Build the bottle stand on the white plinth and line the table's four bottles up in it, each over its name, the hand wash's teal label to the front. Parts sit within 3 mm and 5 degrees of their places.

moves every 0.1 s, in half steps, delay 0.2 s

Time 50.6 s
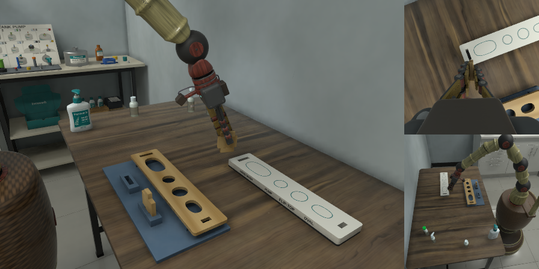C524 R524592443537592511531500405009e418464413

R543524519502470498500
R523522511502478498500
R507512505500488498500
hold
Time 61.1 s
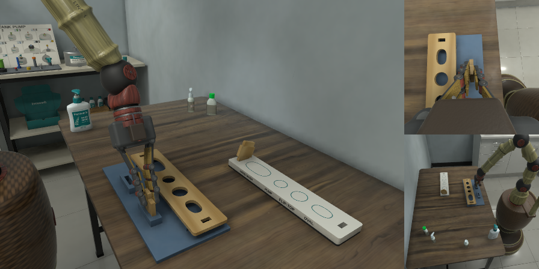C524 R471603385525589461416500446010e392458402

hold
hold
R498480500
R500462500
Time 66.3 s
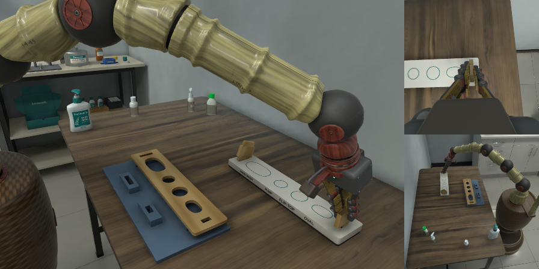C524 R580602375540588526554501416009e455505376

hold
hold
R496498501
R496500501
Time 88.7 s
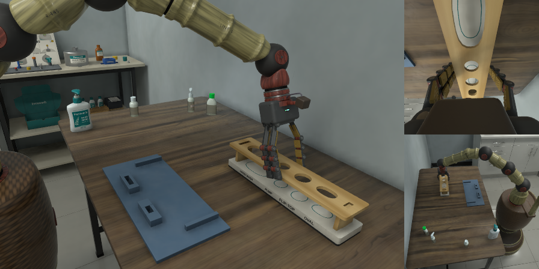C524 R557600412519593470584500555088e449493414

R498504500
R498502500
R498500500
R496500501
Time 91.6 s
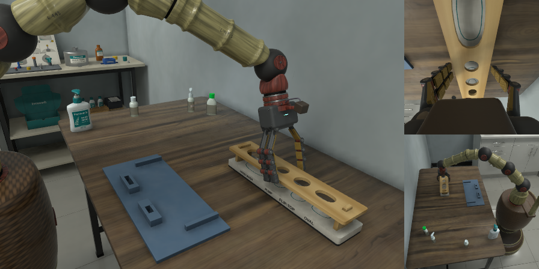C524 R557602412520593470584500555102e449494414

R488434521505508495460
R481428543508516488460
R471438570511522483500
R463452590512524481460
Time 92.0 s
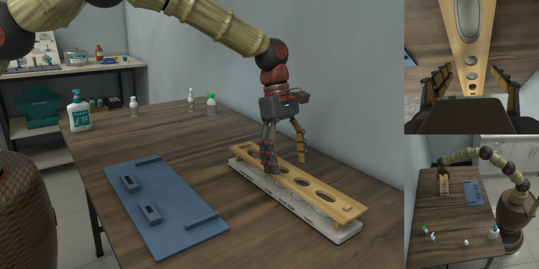C524 R556590416522593471587495550098e444487415

R458466604514524482460
R458474606517524484460
R458482606519524485468
R458486606521524485500
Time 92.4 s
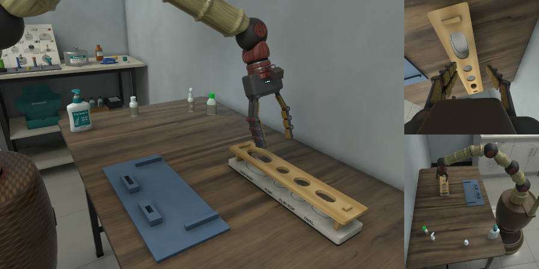C524 R548583437530592476592478532065e434479422

R459488608521522485500
R457488608522522487500
R456490606522522489500
R458490606524524490500
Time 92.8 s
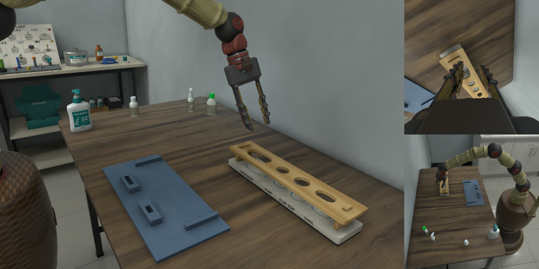C524 R541581456536592483593466514042e427474429

R458492606527524492500
R460490605527522494500
R458490604528522496500
R458490606528522498500
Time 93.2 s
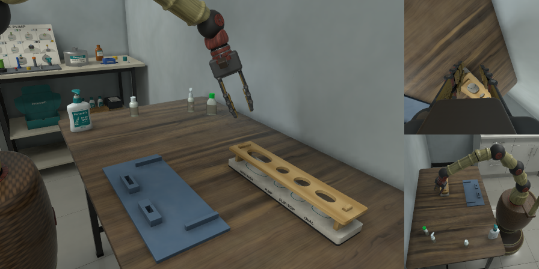C524 R532580479540591492591459491042e421473436

R458490606528522498500
R458490606529522500500
R458492604527522502500
R458492604528522504500
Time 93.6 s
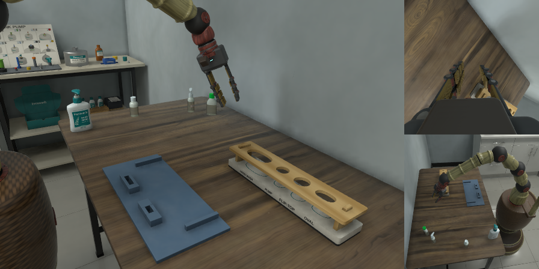C524 R523578502542591503586461469042e416473442

R460492605528522506500
R460492605530520507500
R462496605529520510500
R464502604527520510500
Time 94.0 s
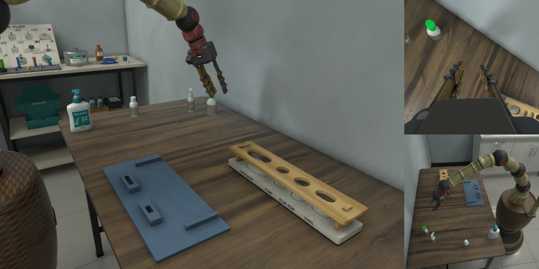C524 R514577525541590514580472448042e414476450

R468510604527520512500
R475520596525520513500
R490526572521516512500
R500528545514510509500
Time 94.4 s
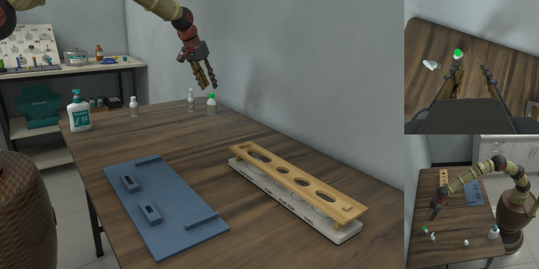C524 R507579548537590525572489432042e414483458

R504516518509506504500
R502502500504502501500
R499494494
hold
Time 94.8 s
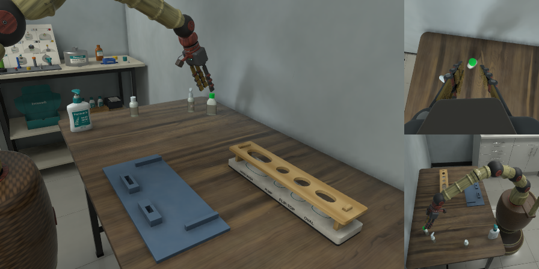C524 R507585557534589530567499426042e416487462

hold
hold
R503496495
hold
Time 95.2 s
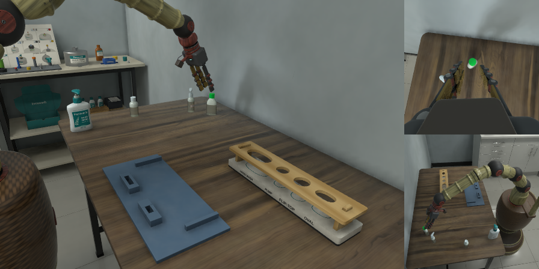C524 R507584557534589530567499426042e416487462

hold
hold
R509508504502500500500
R519522510504498499500
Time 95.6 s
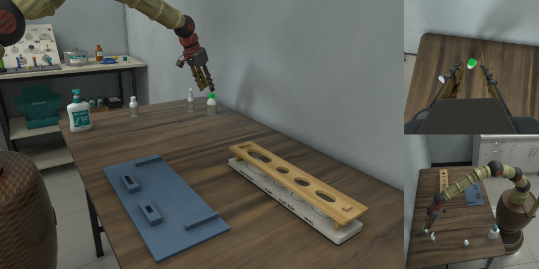C524 R507584556534589530567499426042e416487461

R521532512
R517530511502500500488
R512522508
R507516505
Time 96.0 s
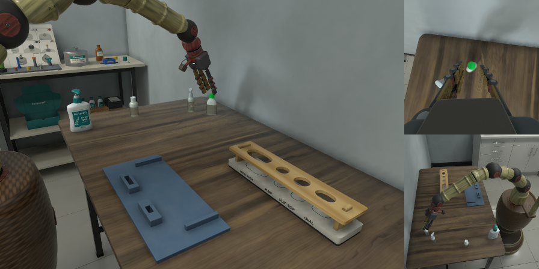C524 R511590559534589532568500427042e420493464

R502508502
R500500498
hold
R499494496500500500489
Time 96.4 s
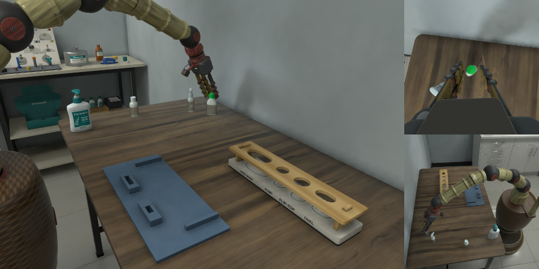C524 R512594560534588532568500427034e421495465

hold
hold
hold
hold
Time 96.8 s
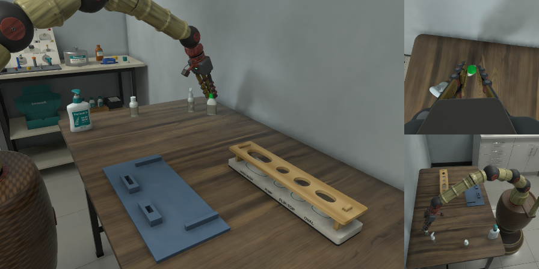C524 R512593560534588532568500427024e421495465

hold
hold
hold
R497496497
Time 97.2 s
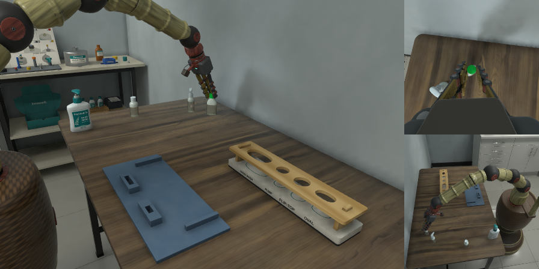C524 R512593560534588532568500427024e421495465

hold
hold
hold
R499476496
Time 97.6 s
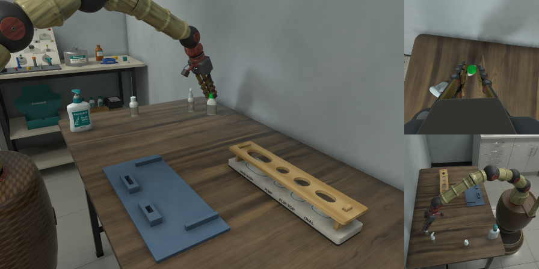C524 R512593560534588532568500427024e421495465

R501456487500504500500
R512436462500508500500
R519436432500512500500
R531444409500514500500
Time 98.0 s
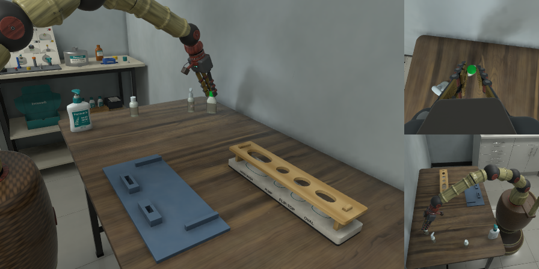C524 R513587557535588531566500425024e420491462

R534458396500514500500
R537470391498514500500
R536476389498516500500
R536482389498516500500
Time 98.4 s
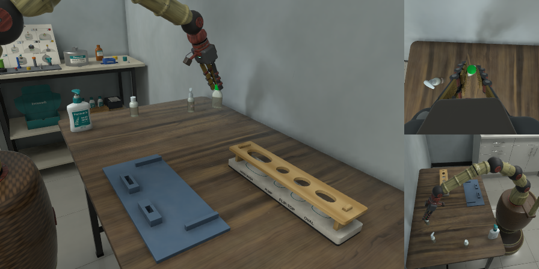C524 R519578540538588528559500419024e419481451

R536484387498516500500
R536484387500514500500
R536486389500514500500
R536488389498516500500
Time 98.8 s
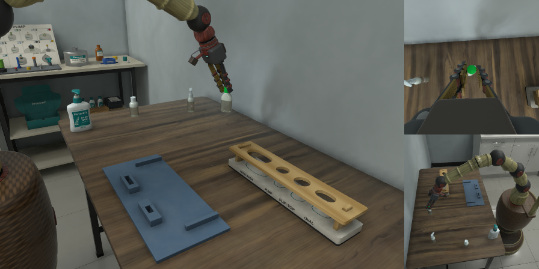C524 R527575517540588523550500413024e419475440

R536488389498516500500
R536486389498514500500
R536486387500514500500
R538486387500516500500
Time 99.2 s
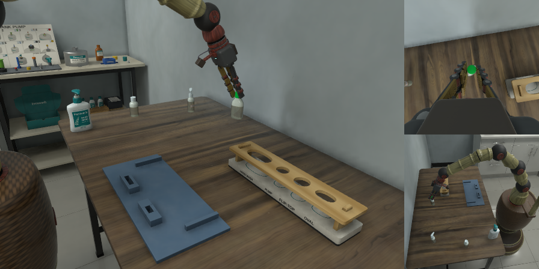C524 R535573494542589519540500408024e421472431

R536486387498516500500
R536488389498516498500
R536486389498516498500
R535488390500516500500
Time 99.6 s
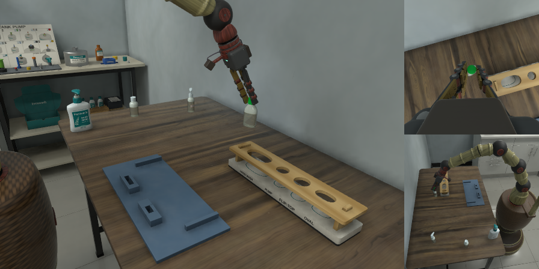C524 R543571470544589514530500405024e422470422

R535486390500514500500
R535488390498514500500
R536486389498516498500
R535486390498516498500
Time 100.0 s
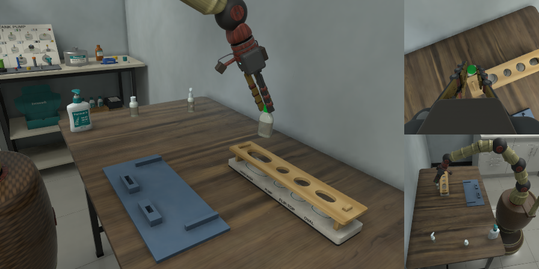C524 R551569447545589509520500402024e425470414

R535486390498516498500
R535486392500514500500
R535488392500514500500
R535492390498516498500
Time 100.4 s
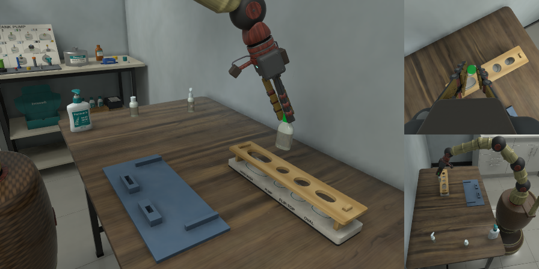C524 R559567423546589503508499400024e429472405

R533498392498516498500
R532506394500516498500
R529516401500514500500
R523528427498512500500
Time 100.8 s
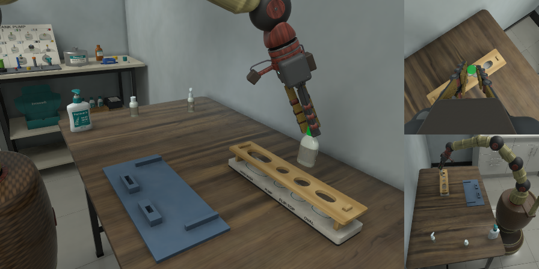C524 R567567400546589499498500400024e435476397

R513534458498508498500
R503522485
R496504499500502498500
hold
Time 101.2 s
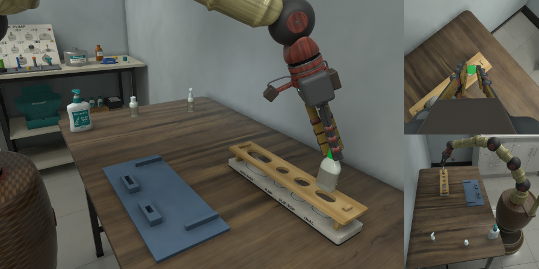C524 R572574386545589495490499400024e439481393

hold
hold
hold
hold
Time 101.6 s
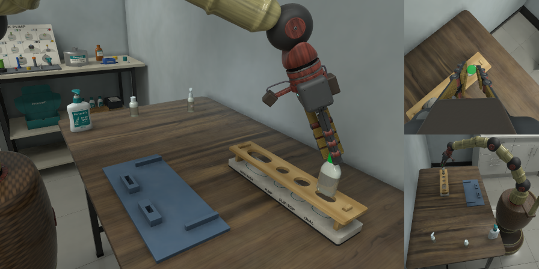C524 R572574386545589495490499401024e439481393

R497496503
hold
R497496503
hold
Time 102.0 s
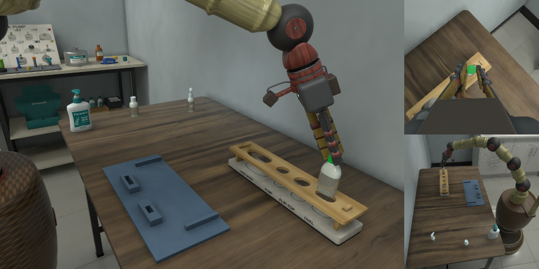C524 R572574387545589495490499401024e439481394

hold
hold
R498496500
R500502500500500498500
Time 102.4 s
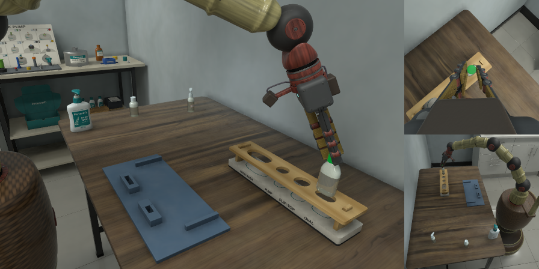C524 R572574387545589495490499401024e439481394

R500506502499500496500
R498506502
R496502501
R496502501
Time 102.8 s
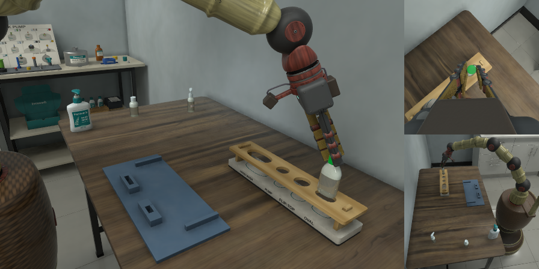C524 R572576387547588494490499401024e439481394

R498506500
R498508500
R496508501
R496508499
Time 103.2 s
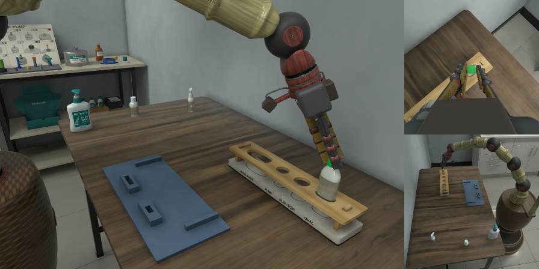C524 R572578387547588494490499401024e440482394

R496506501
R498508500
R498508500
R498508500
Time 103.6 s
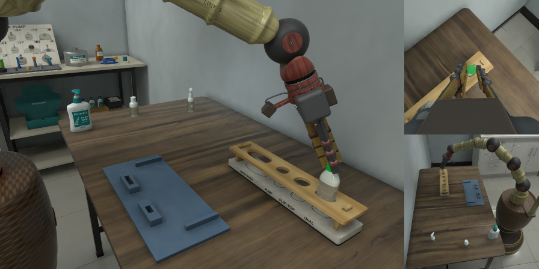C524 R572580387547588494490499401024e441483394

R496506501
R496506501
R496506501
R498506500
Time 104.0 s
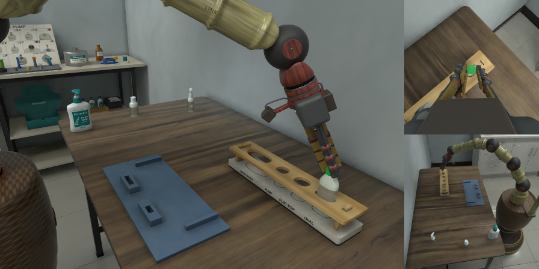C524 R572583387547588494490499401024e441484394

R498506500
R498506500
R496506501
R496506501
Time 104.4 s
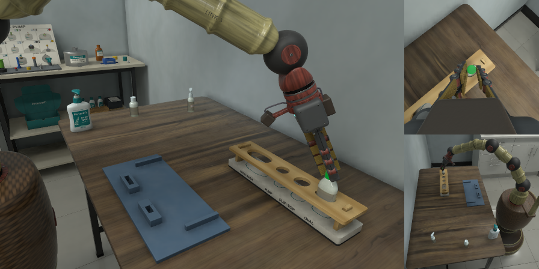C524 R572585387547588494490499401024e442485394

R496506501
R496506499
R496504499
R498500500
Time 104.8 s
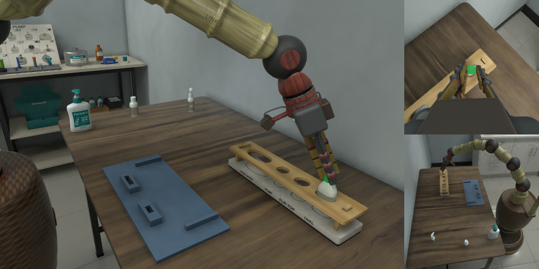C524 R572587387547588494490499401024e442485394

hold
hold
R496498501
hold
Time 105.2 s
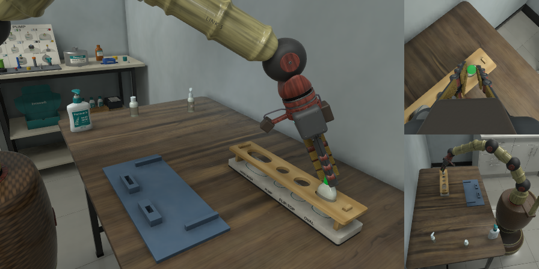C524 R572588387547588494490499401024e443486394

Re515504501
hold
hold
hold
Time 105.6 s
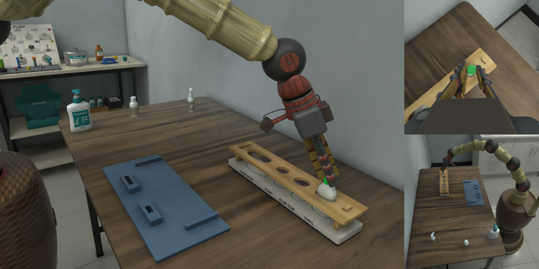C524 R572588387547588494490499401023e443485394

R498500500500500500516
hold
hold
hold
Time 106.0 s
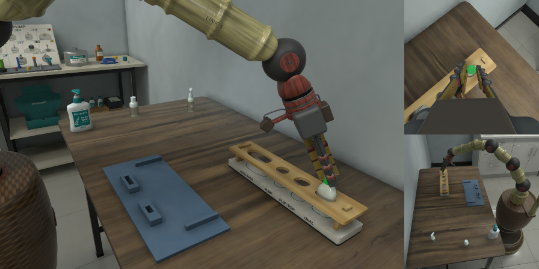C524 R572588387547588494490499401025e443485394

R498492500
hold
R490484500
R482466502
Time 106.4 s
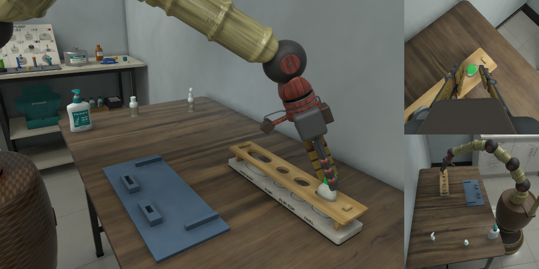C524 R572588387547588494490499401040e443485394

R467444509500498500500
R450432522500496500500
R433436538500492502500
R423452558500490502500
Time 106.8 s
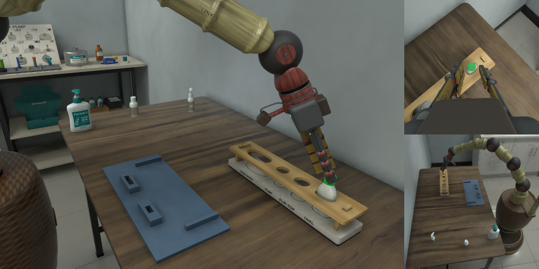C524 R568581388547588495491499400040e436477395

R418468572500490502500
R416480581500488502500
R416488583500488502500
R417494586500488502500
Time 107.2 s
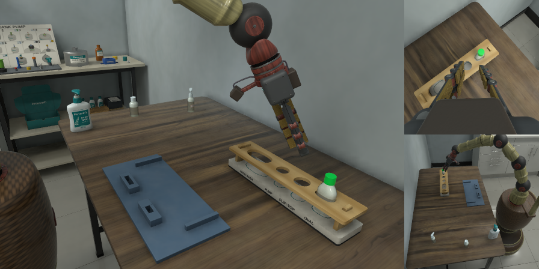C524 R550572403547588499499499400040e422466399

R417498588501488504500
R419500588500488502500
R419502586500490502500
R417504586500490502500
